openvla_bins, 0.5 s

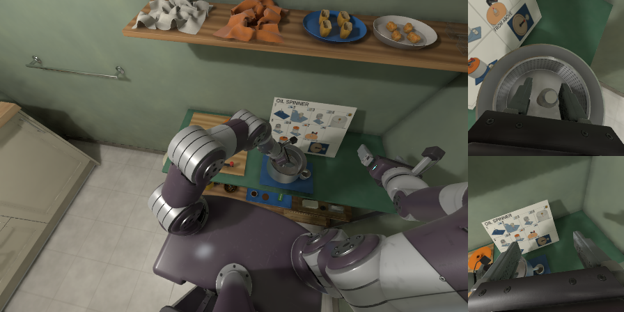R 454 -2 546, 33 -46 83, 92 35 -17, 94. L 278 21 873, 65 29 70, 15 86 -49, 48. Base. Camera 925, 0 -49 -87

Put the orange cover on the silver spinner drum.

128 128 128 128 128 128 255 124 96 80 128 127 126 129 128 128 128
